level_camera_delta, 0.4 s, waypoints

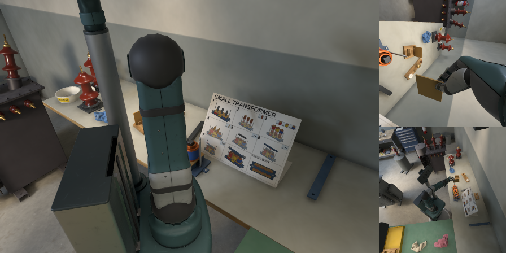R -129 431 935, 44 62 65, -83 0 56, 0, tips 15 39 124, 20 53 126, 4 53 125. Base. Camera 814, -2 57 82, 100 4 0

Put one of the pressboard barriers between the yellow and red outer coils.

R501500500500500500500t502515494i500487495m500495498 B499500520
